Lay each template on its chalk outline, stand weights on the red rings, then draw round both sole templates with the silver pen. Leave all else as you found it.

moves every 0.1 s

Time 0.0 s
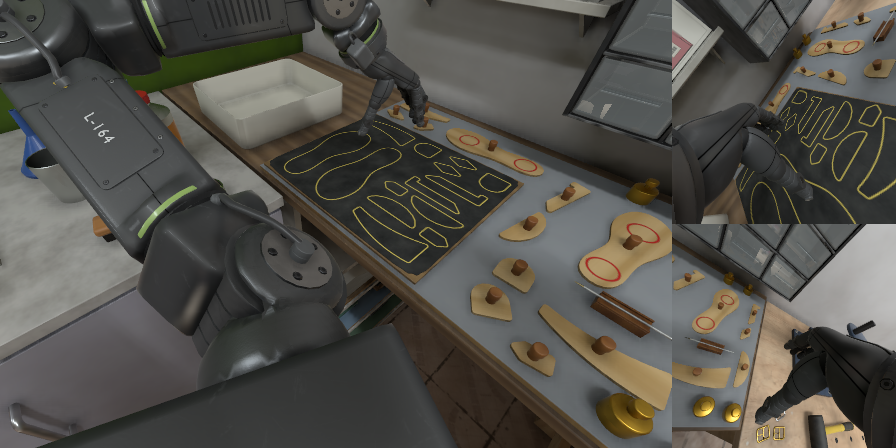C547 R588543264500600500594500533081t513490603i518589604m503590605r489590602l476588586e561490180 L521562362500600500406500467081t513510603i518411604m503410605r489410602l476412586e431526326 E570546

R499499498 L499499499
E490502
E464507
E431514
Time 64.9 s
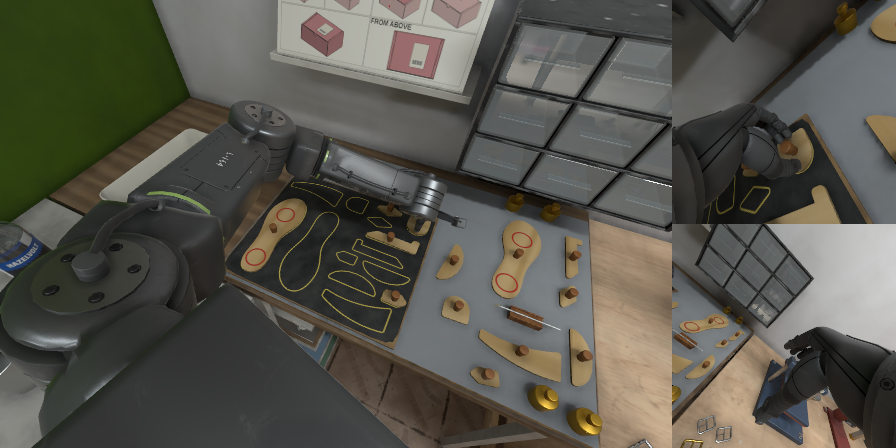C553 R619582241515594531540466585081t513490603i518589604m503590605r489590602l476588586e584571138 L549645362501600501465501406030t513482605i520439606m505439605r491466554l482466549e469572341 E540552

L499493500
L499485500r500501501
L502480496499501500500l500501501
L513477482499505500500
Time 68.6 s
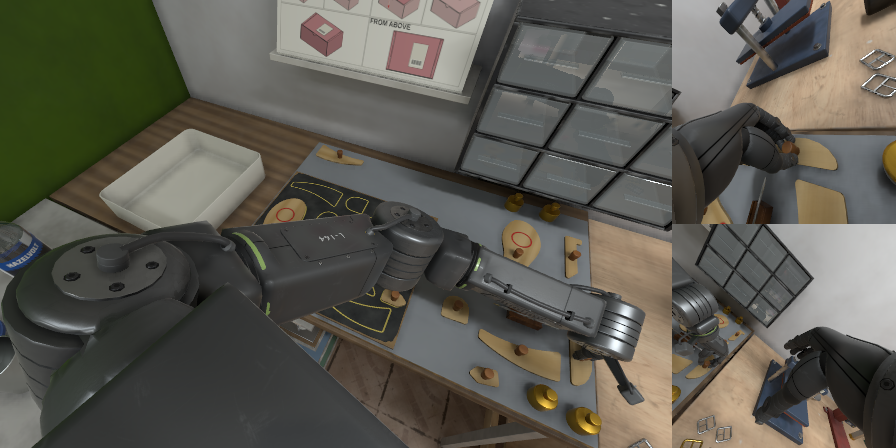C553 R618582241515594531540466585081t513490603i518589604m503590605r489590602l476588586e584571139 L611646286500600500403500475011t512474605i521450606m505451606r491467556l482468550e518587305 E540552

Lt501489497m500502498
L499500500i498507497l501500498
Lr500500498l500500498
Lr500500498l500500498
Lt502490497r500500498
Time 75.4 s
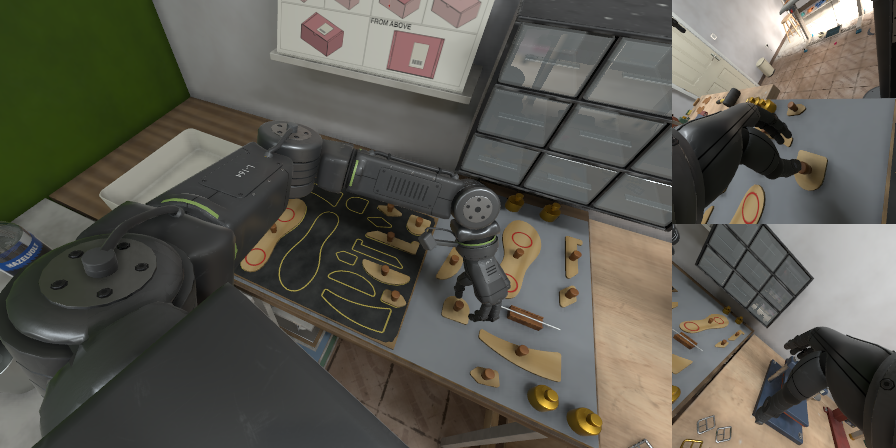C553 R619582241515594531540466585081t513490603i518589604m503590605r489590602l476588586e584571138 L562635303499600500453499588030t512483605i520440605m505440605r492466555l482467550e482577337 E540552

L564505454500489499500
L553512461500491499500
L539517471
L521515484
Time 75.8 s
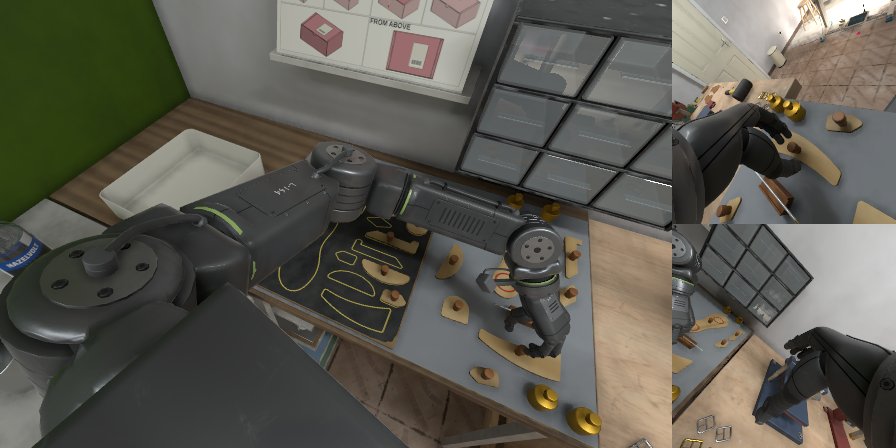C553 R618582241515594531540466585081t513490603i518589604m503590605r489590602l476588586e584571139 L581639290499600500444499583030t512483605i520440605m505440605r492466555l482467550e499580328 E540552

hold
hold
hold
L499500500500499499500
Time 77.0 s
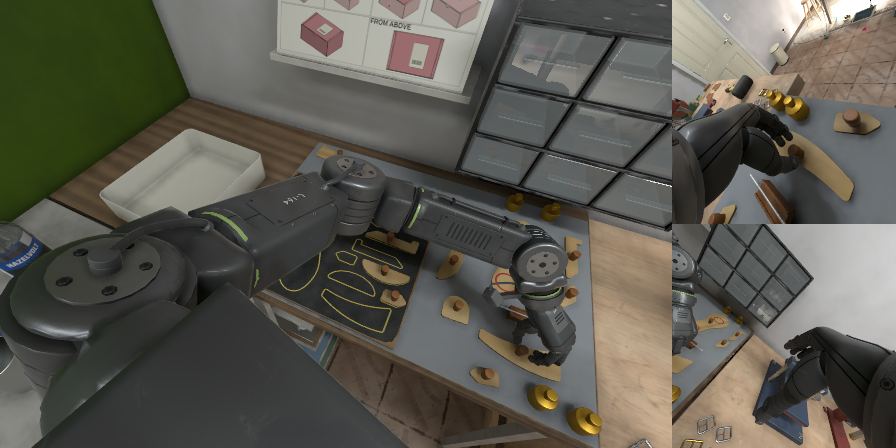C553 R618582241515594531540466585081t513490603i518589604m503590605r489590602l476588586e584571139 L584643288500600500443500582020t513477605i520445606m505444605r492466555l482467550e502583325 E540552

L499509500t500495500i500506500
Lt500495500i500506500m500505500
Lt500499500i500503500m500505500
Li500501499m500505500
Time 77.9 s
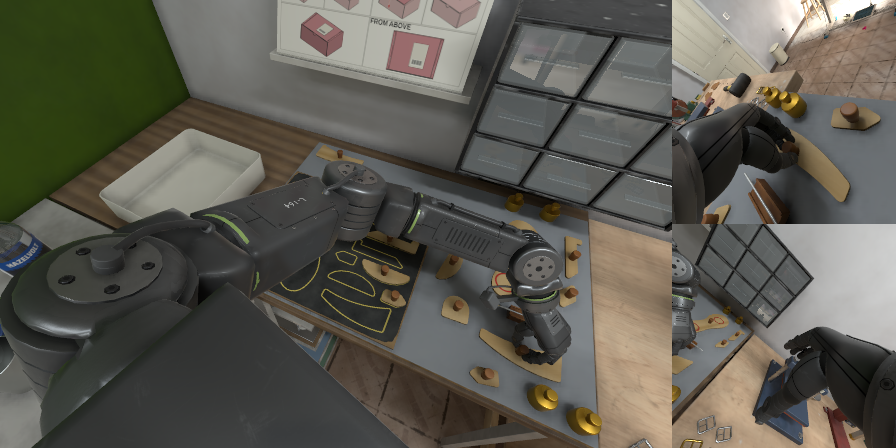C553 R618582241515594531540466585081t513490603i518589604m503590605r489590602l476588586e584571139 L584646288500600500443500582010t512473605i520450606m505450605r492466554l482467549e502585324 E540552

Lt501492498i499506498l501500498
Lm500503498r500500498
hold
L497497500t501491498r500500498l500500498
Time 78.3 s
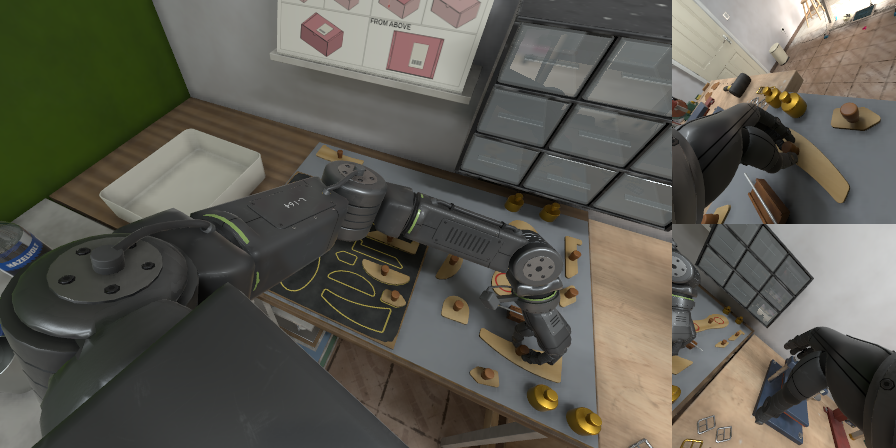C553 R618582241515594531540466585081t513490603i518589604m503590605r489590602l476588586e584571139 L584646288500600500443500582010t512473605i521450606m505451605r492466552l483467547e502585324 E540552

L493485501m500503499e497489508
L485473503r500499498
L466466509t502490497l500499499
L445469515i498507498
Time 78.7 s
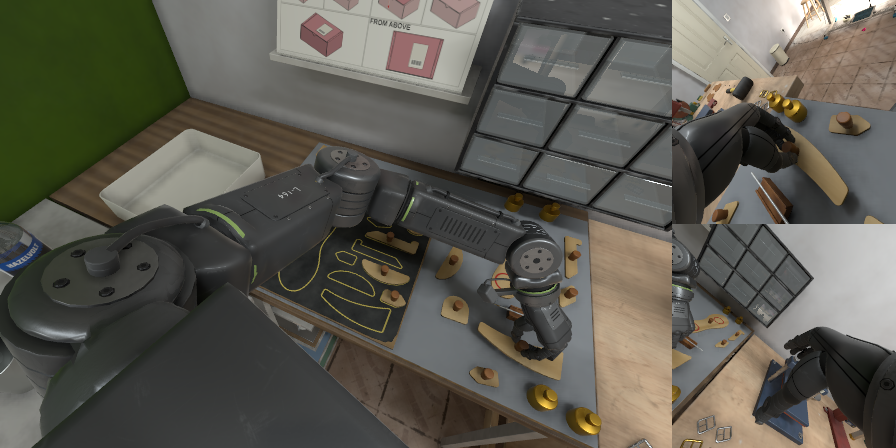C553 R618582241514594531540466585081t513490603i518589604m503590605r489590602l476588586e584571139 L579639289500600500443500582010t512473605i521450606m505451605r492466550l482467545e498580329 E540552

L428479520500499500500t502489497r499499498l500499499e434485535
L419488522l500499499e426487530
L416496522e422488523
L417499522499499501500r500499499l500499499
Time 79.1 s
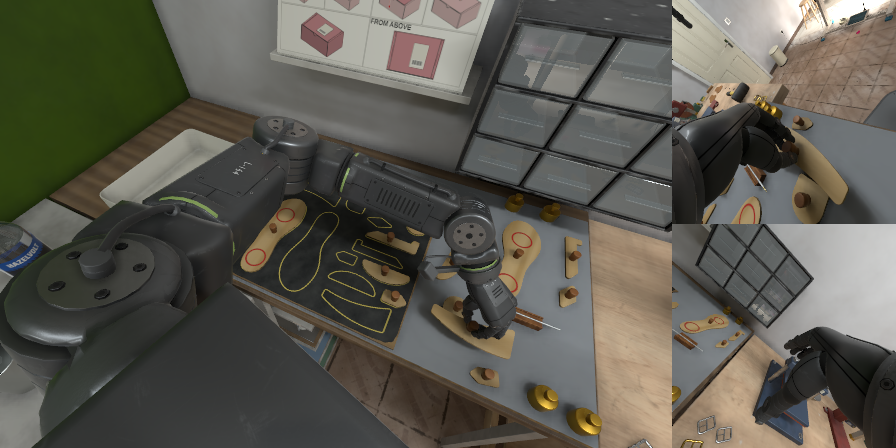C553 R619582241515594531540466585081t513490603i518589604m503590605r489590602l476588586e584571138 L555634296501600501442500582010t512472605i520450606m505450605r491465548l482466544e474575339 E540552

L417500522
L417500522499499501500
L416502522500499501500
L418506522500499501500
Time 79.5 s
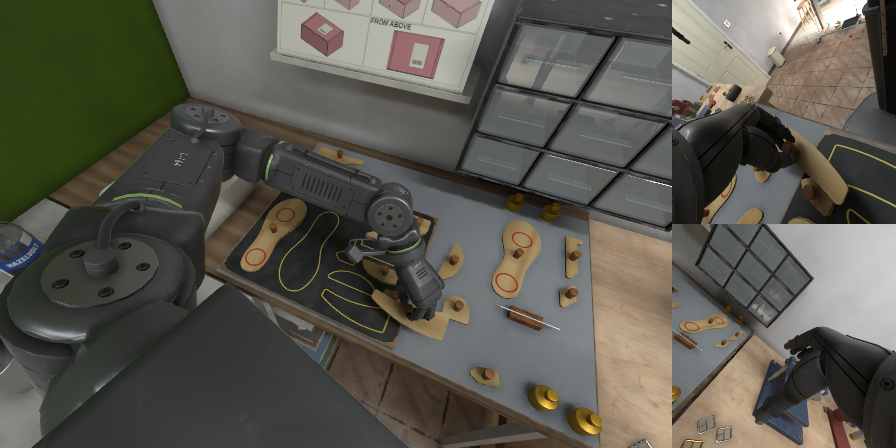C553 R619582241514594531540466585081t513490603i518589604m503590605r489590602l476588586e584571138 L528634304501600500441500581010t512472605i520450606m505450605r492464547l482465543e446572340 E540552

L430516518500499501500
L446525514
L468526508
L485521504
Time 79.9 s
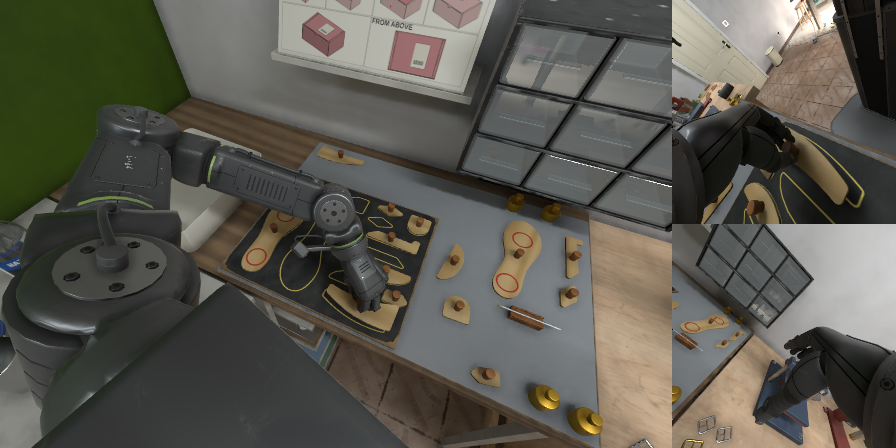C553 R619582241515594531540466585081t513490603i518589604m503590605r489590602l476588586e585571139 L509640309501600500440500580010t512472605i520450606m505450605r492464547l482465543e429569335 E540552

L495514501
L498510500
Le503498502
hold
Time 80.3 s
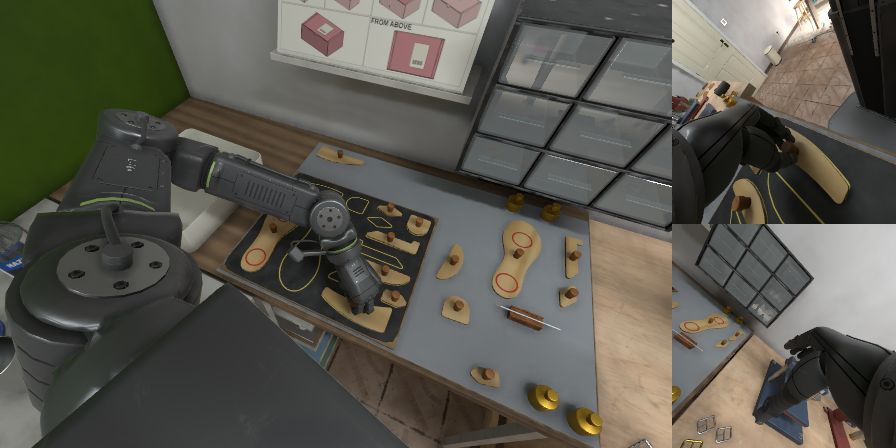C553 R619582241515594531540466585081t513490603i518589604m503590605r489590602l476588586e585571139 L507644310500600500440500580010t512472605i520450606m505451605r492464547l482465543e428570335 E540552

hold
Lt503489497m500504499
hold
hold
L499500500
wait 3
L499500500
hold
hold
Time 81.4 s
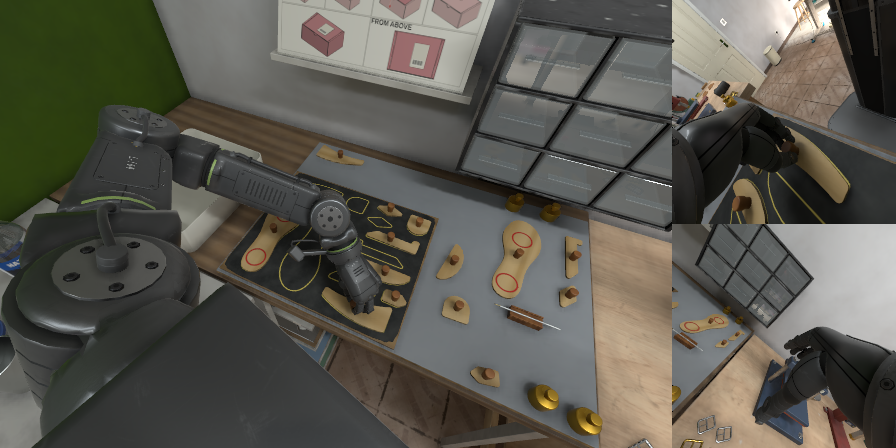C553 R619582241515594531540466585081t513490603i518589604m503590605r489590602l476588586e585571139 L507644310500600500440500580010t512473605i521450606m505451605r492464547l482465543e429570335 E540552

hold
Lt502493498i499506498m500503499
L499501499t501498500i500502500m500501500
Lt500501500i500499500m500499500
L499502499t500501500i499498500m500498500
Lt500502500i499498500m500498500
Lt500502500i500497500m500497500
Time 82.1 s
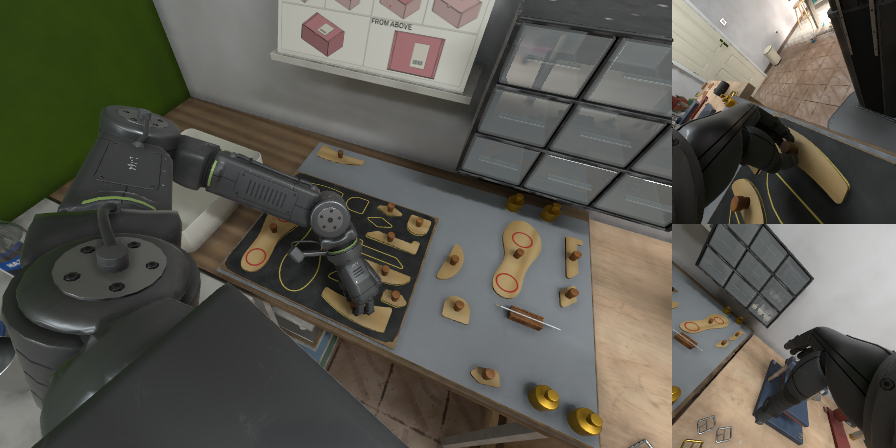C553 R619582241515594531540466585081t513490603i518589604m503590605r489590602l476588586e585571139 L507645310500600500440500580014t512475605i520448606m505448605r492464547l482465543e429570335 E540552

Lt500505500i500493500m500494500r500500501l500500501
Lt500507499i500491499m500491500l500502502
Lm500493500r500502505l500501502
Li500497499r500501503l501501504
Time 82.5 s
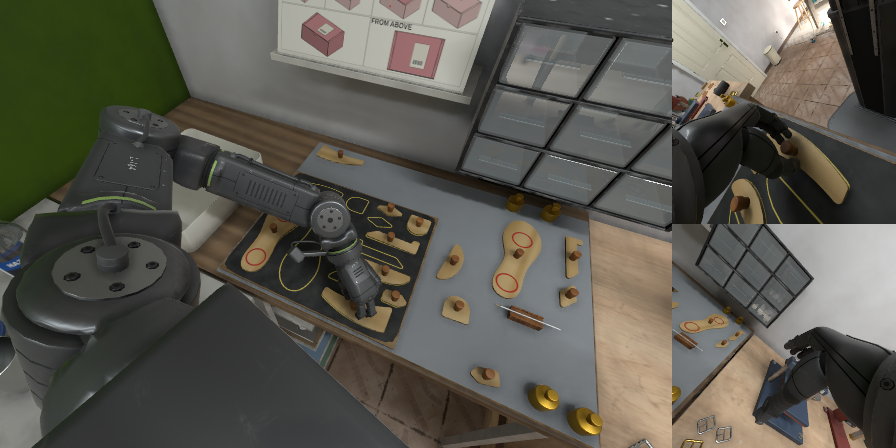C553 R619582241515594531540466585081t513490603i518589604m503590605r489590602l476588586e585571139 L507645310500600500440500580029t512481604i520439606m505440605r492465550l482466545e429570335 E540552

Ll501501504
Lr500500502l500500503
Ll500500501
L499499499l500500502
L499498499r500500502l500500501
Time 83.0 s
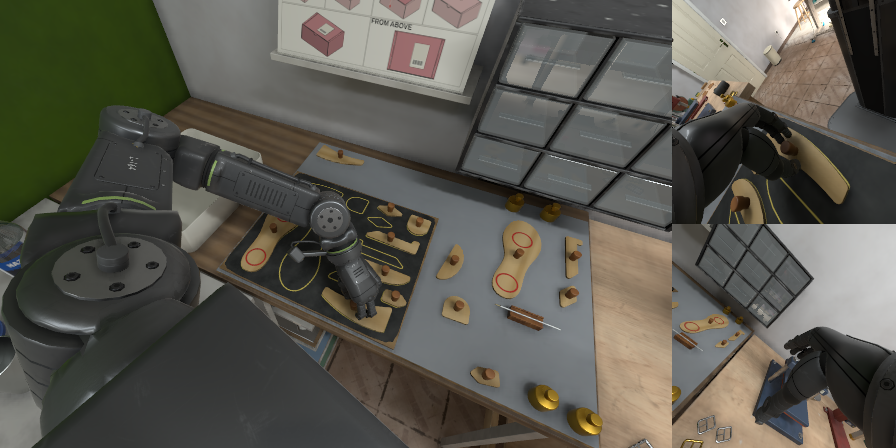C553 R619582241515594531540466585081t513490603i518589604m503590605r489590602l476588586e585571139 L507645310500600500440500580030t512482604i520439605m505439605r492466553l482467549e429570335 E540552

L499496499
L499493500l500500501
L499486500r500500501
L503481497
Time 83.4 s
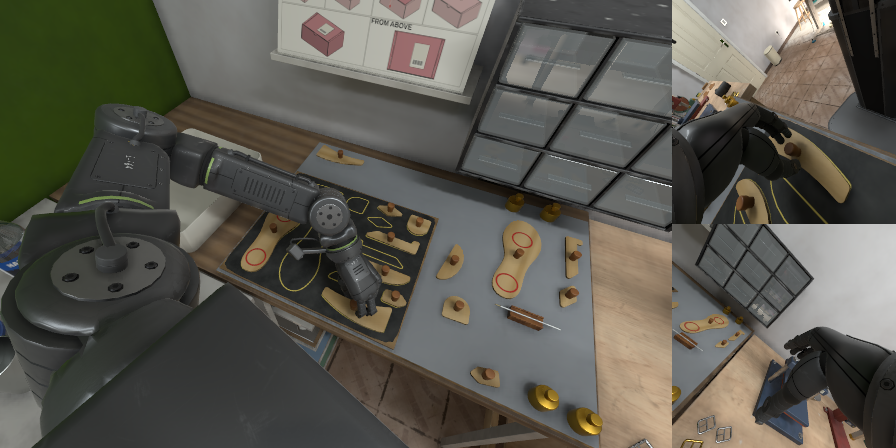C553 R619582241515594531540466585081t513490603i518589604m503590605r489590602l476588586e585571138 L507642310500600500440500580030t512482604i520439605m505439605r492466555l482467550e428569335 E540552

L517478489500498500500r500501501
L535480480500496500500
L551486472500493500500
L561492467500491500500e559515515
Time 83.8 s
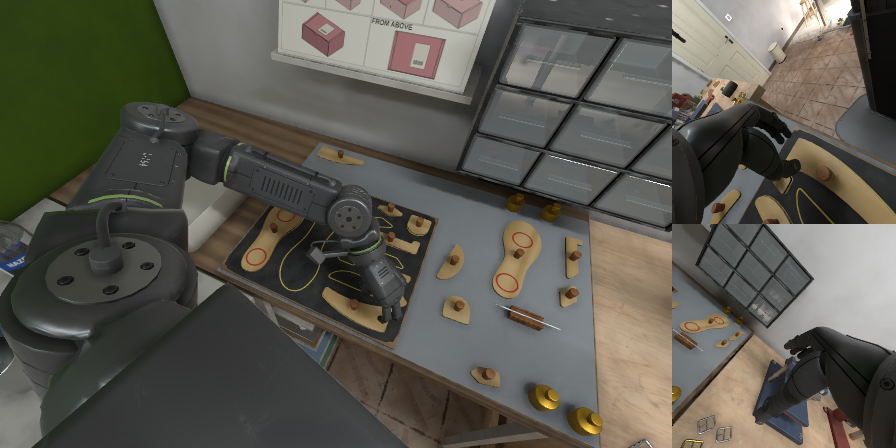C553 R619582241515594531540466585081t513490603i518589604m503590605r489590602l476588586e585571139 L519636304500600500436499577030t512482604i520439605m505439605r492467556l482467550e435570338 E540552

L565496463500489500500e566516512
L566499462500488499500e570517507
L567499462500487499500
L567500462500487499500
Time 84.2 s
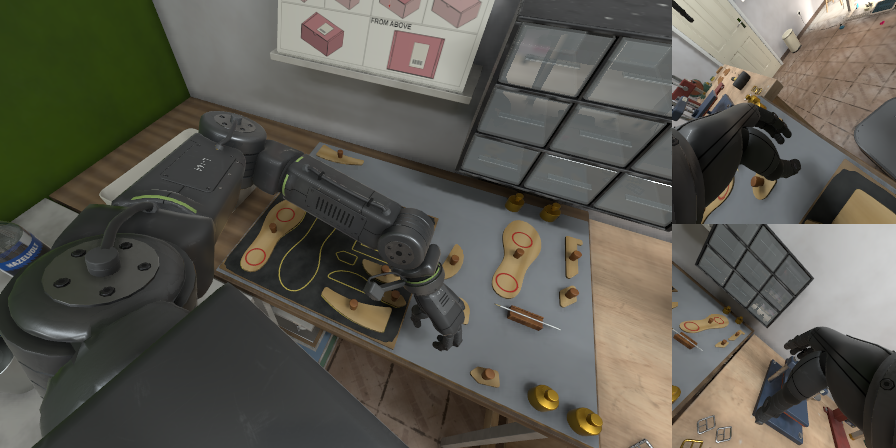C553 R619582241515594531540466585081t513490603i518589604m503590605r489590602l476588586e585571139 L541635291499600500426499568030t512482604i520439605m505439605r492467556l482467550e458575341 E540552

L566502462500488499500
L562506464500490499500
L550513471500493499500
L535516480500495498500
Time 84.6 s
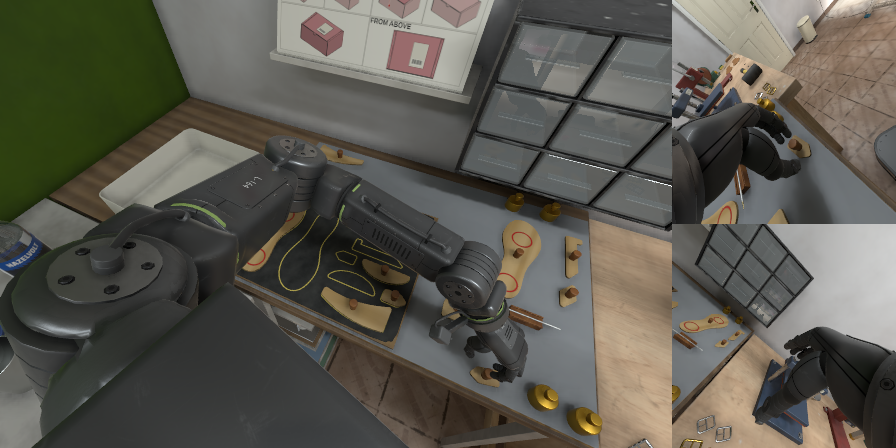C553 R619582241515594531540466585081t513490603i518589604m503590605r489590602l476588586e584571139 L561638280499600500420499559030t512482604i520439605m505439605r492467556l482467550e480582336 E540552

L518514489
hold
hold
hold
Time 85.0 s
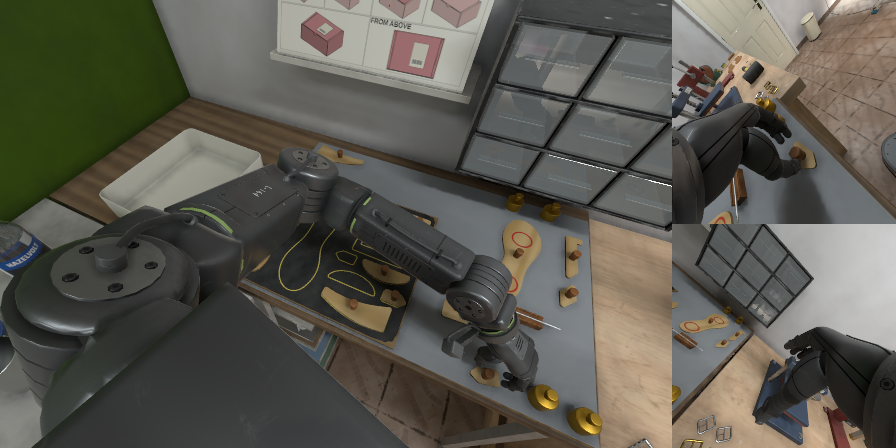C553 R619582241515594531540466585081t513490603i518589604m503590605r489590602l476588586e584571139 L565641278500600500419500558030t512482604i520439605m505439605r492467556l482467550e485586333 E540552

hold
L499501500m500501500
L499506501t500496500i500505500m500505500
L498512502
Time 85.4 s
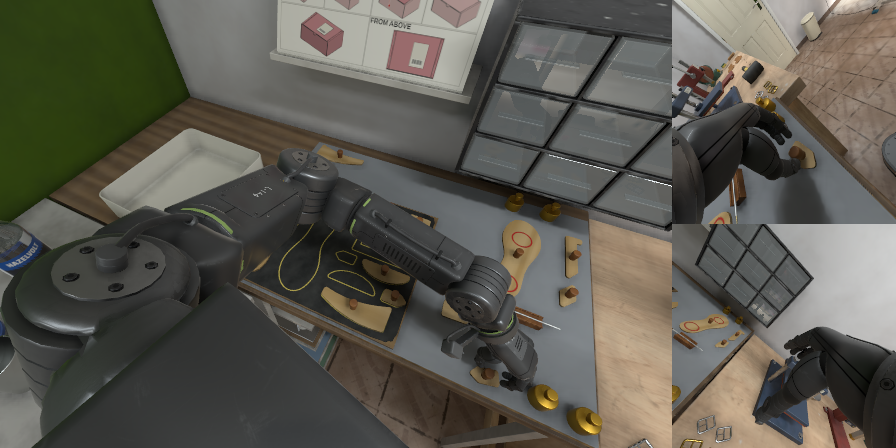C553 R619582241515594531540466585081t513490603i518589604m503590605r489590602l476588586e584571139 L565642278500600500419500558026t512480604i520441605m505442605r492467556l482467550e484586333 E540552

L498514501t500496500i500505500m500505500
L498512500t500496500i500505500m500505500
Li500505500m500505500
Lt500496500i500505500m500505500
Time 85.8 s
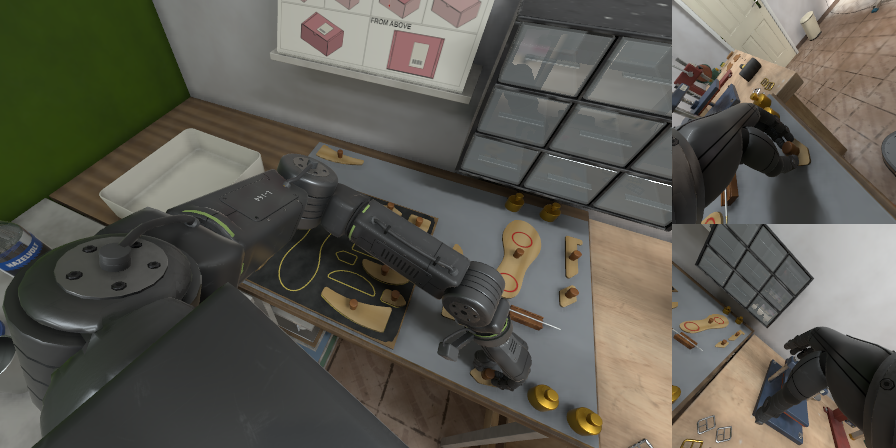C553 R619582241515594531540466585081t513490603i518589604m503590605r489590602l476588586e584571139 L565646278500600500419500558016t512476604i520448605m505448606r492467556l482467550e484588332 E540552

Li500505500m500506500
Lt500496500i500505500m500506500
Lt500501500i500502500m500504500
Lt501495499i499502499m500501499r500500499l501500499
